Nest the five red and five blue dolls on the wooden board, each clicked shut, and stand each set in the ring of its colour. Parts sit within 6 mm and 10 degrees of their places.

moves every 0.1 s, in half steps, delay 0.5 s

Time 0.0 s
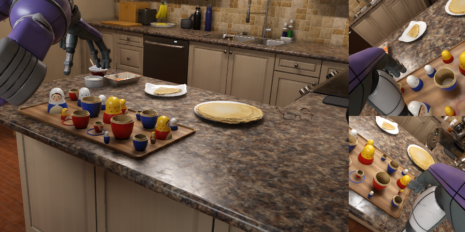C520 R444557507500600500558500581096t515488623i521606624m504606625r487607622e430541419 L397562601500600500441500419096t515512623i521394624m504394625r487393622e314545590

hold
R500494500 L500492500e508508502
R499478497e495478496 L499476497e521516507
R499462497e491460495 L499460497e528512505
R498450499503500499500e489448494 L499448497503500499500e532502498
R500448500e489446496 L500450500e531496495
R500454500500500500500e492448498 L500456500e528492492
R502468501e497454497 L501470503499500502500e524496491
R503486503e499464496 L503488503497500501500e521506492
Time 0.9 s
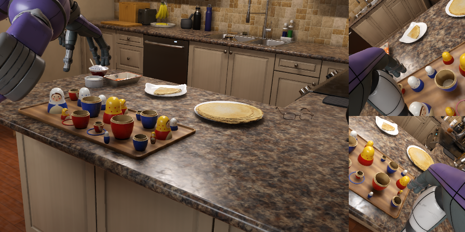C520 R444553506500600500558500581096t515488623i521606624m504606625r487607622e430539418 L397558600500600500441500419096t515512623i521394624m504394625r487393622e316547590

R501500503497500501500e502484501 L503504503e516516495
Re501498503 Le509512499
R500500500
hold
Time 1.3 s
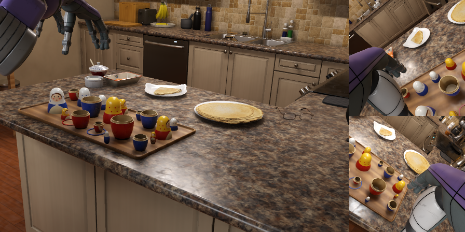C520 R444543506501600501558499581096t515488623i521606624m504606625r487607622e428527417 L396547600501600501441501419096t515512623i521394624m504394625r487393622e323546589

hold
B501499497
B502496487
B504492474
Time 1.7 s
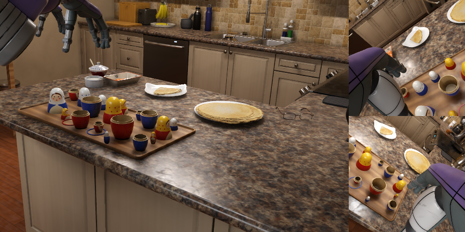C520 R444542507500600500558501581096t515488623i521606624m504606625r487607622e428523417 L397547601500600500441500419096t515512623i521394624m504394625r487393622e326548588

B507487460
B509483450
B510479439
B511477432
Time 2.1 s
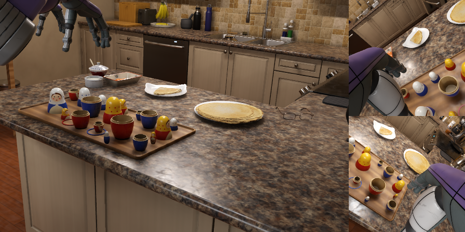C520 R444542506500600500559500581096t515488623i521606624m504606625r487607622e428522417 L398547600501600500441500419096t515512623i521394624m504394625r487393622e326548588

B511476428
B512475425
B512475426
B511477430
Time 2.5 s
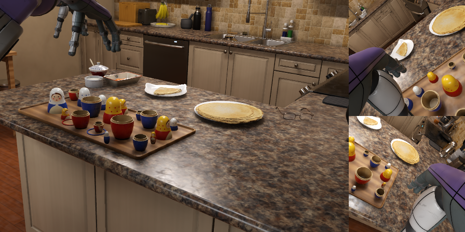C520 R454542489500600500569500572096t515488623i521606624m504606625r487607622e426522405 L420547589501600500431500428096t515512623i521394624m504394625r487393622e344548587

B510478435
B509482446
L497498501500500500500 B507485456
L497500503 B505489466
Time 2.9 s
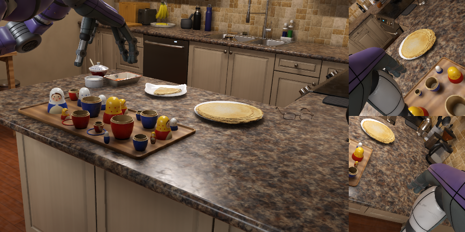C520 R465542458500600500583500556096t515488623i521606624m504606625r487607622e420523382 L454547562500600500417500445096t515512623i521394624m504394625r487393622e379548577

B503494480
hold
hold
hold
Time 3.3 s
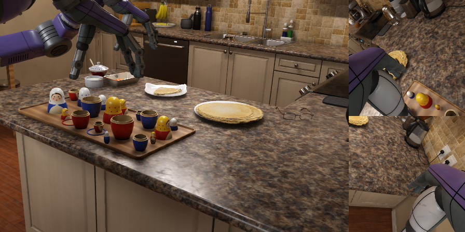C520 R470542430500600500592500539096t515488623i521606624m504606625r487607622e410523364 L478547535500600500408500461096t515512623i521394624m504394625r487393622e408548563

hold
hold
hold
Lr500504501
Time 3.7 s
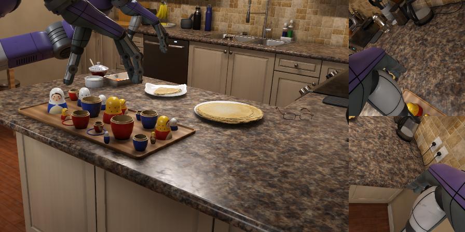C520 R470542422500600500594500534096t515488623i521606624m504606625r487607622e406523357 L483547526500600500406500466096t515512623i521394624m504394625r487393622e418548556

Li501500500m501500500r500524499
Li502500500m502500500r501558481
Li502500500r502560455
Lr503538450
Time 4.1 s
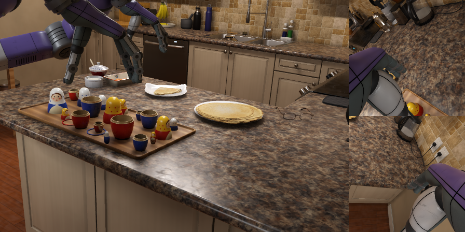C520 R469542423500600500594500535096t515488623i521606624m504606625r487607622e406522358 L483547527500600500406500466096t515512623i521394624m504394625r487393622e417548557

Lr502511466
Li501500500r501501485
hold
L501506503500502500500t500496501i500507501m500504500r500500497
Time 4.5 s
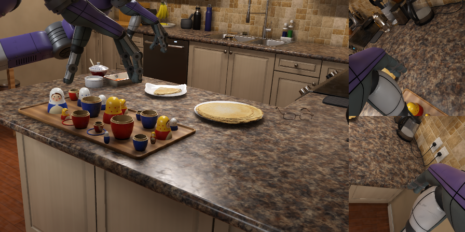C520 R469542423500600500594500535096t515488623i521606624m504606625r487607622e406522358 L483547527500600500406500466096t515512623i522395624m505394625r488437613e417548557

L502526507500506500500t500491501i500512501m500509500e490512518
L505550516500512500500t500489501i500514501m500512500e475518538
L509574526500518500500t500487500i500512500m500512500e468530549
L511592533500522500500t500488500i500511500m500512500e468550547
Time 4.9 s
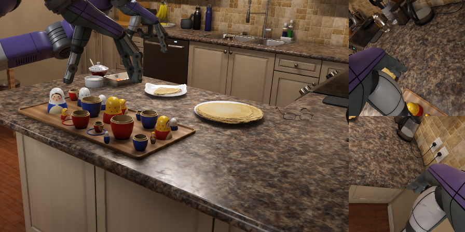C520 R469542423500600500594500535096t515488623i521606624m504606625r487607622e406522358 L483547527500600500406500466096t515512623i524395624m506394625r490460568e417548556

L511604533500524500500t500487500i500511500m500512500e468564542
L511606533498526499500t500486500i500511500m500512500e465566537
L511606533498524499500t500488500i500512500m500512500e468570528
L513606533500524500500t500490500i500505500m500512500e471572518
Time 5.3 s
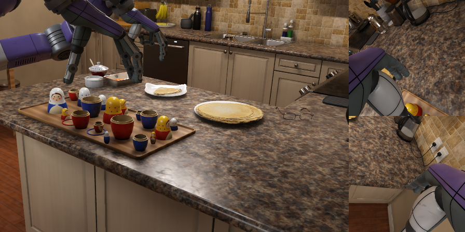C520 R469542423500600500594500535096t515488623i521606624m504606625r487607622e406522358 L484554529500600500404500472081t515502624i524408626m506404625r490460566e415550561

L513606531500524500500t500492500i500506500m500505500e470564514
L513604533500524500500t500498500m500505500
L511600533500524500500t500497500
L509588530500522500500t500497499i500503499m500503499
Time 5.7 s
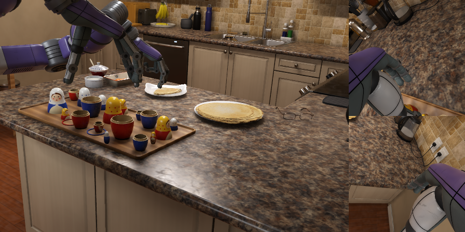C520 R469542423500600500594500535096t515488623i521606624m504606625r487607622e406522358 L486577536500600500400500490050t515486624i524422626m506419625r490460566e407562570

L508564521501516498500t500501500i500501500m501501500
L504544514501510498500t500498500i500502500m500501500
L500522506t500492499i500504499m500504499r500499498
Lt500499500i500499500m500500501r500499500
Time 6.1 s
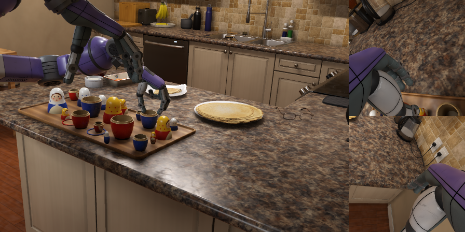C520 R469542423500600500594500535096t515488623i521606624m504606625r487607622e406522358 L489600544499600500400499509034t515478624i524429626m506428625r490460566e401576573

Lm500499500
Lr500500501
L500504500t500497500i500504500m500504500
L500524500t500491500i500510500m500510500
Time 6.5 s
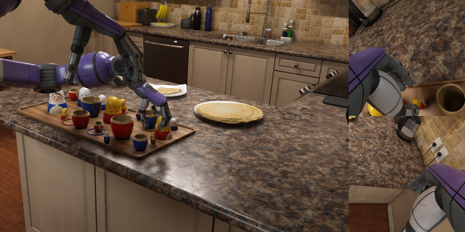C520 R469542423500600500594500535096t515488623i521606624m504606625r487607622e406522358 L490613548500600500402500520031t515477624i524431625m506430625r490460566e398583574

L498536499t500498500i500501500m500501500
L498530499i500501500m500501500
L500512500t500498500i500504500m500504500
L500504500i500505500m500505500
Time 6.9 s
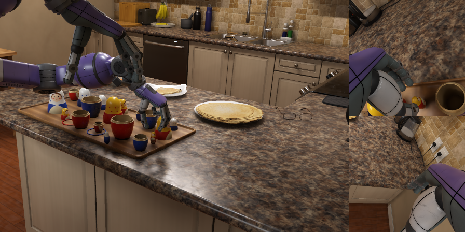C520 R469542423500600500594500535096t515488623i521606624m504606625r487607622e406522358 L490614548500600500402500520030t515476624i524430625m506430625r490459566e397584574

Li500506500m500505500
Lt500496500m500503500
Lt500501500i500501500m500501500
Lt500496499i499503499m500503499r500500499
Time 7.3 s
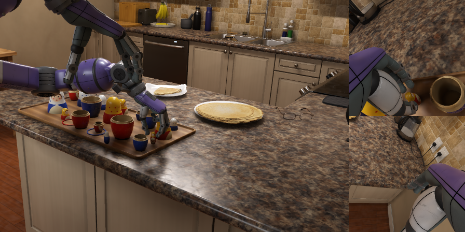C520 R469542423500600500594500535096t515488623i521606624m504606625r487607622e406522358 L490619548500600500402500520022t515472624i524435625m506435625r490459566e396586573

Lt500492498i499505498m500505498r500500497
hold
Lr500500497
L500498500r500500497
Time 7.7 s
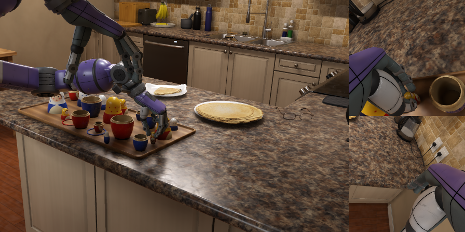C520 R469542423500600500594500535096t515488623i521606624m504606625r487607622e406522358 L490620548500600500402500520011t515467624i524441626m506441626r490459566e396586573

L500488500r500500497
L500474500r500500497
L497460503
L487448507499496502500r500499497
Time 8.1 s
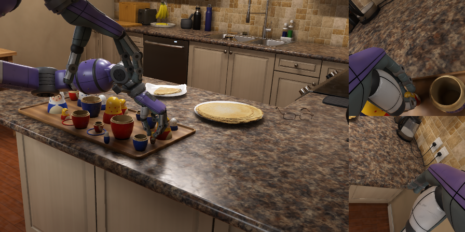C520 R469542423500600500594500535096t515488623i521606624m504606625r487607622e406522358 L490620548500600500402500520007t515465624i523444625m506443625r490459564e396586573

L469434513499488502500e484468524
L448430524500482500500
L426438535500474500500r500499498
L411452541500468500500
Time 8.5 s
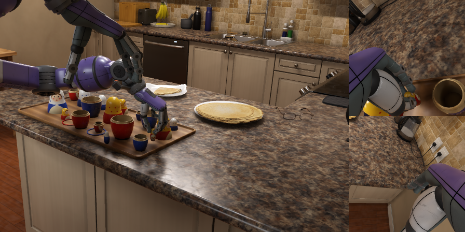C520 R469542423500600500594500535096t515488623i521606624m504606625r487607622e406522358 L490616548500600500402500520007t515465624i523444625m506442625r490459560e397585574

L404466545500464500500
L401480546499464502500
L401500546499464502500
L404522545499466502500
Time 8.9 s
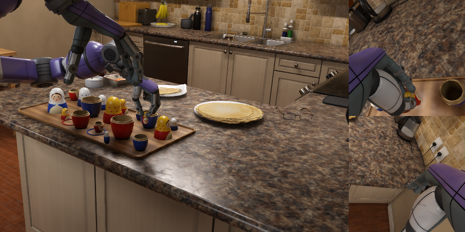C520 R469542423500600500594500535096t515488623i521606624m504606625r487607622e406523358 L481602552500600500400500509007t515465624i523444625m506442625r490458557e393579578

L416544539499470502500
L431554533499476502500
L453550523499484502500
L475538513500490500500
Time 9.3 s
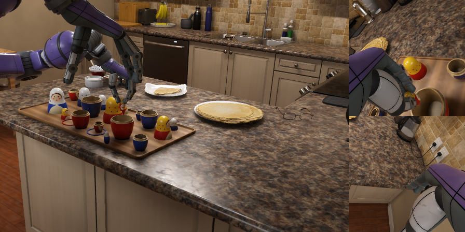C520 R469542423500600500594500535096t515488623i521606624m504606625r487607622e406523358 L460595562501600501402501483007t515465624i523444625m506442625r490458556e376576587

L491520503
L497506501t501494498i500502500
hold
hold
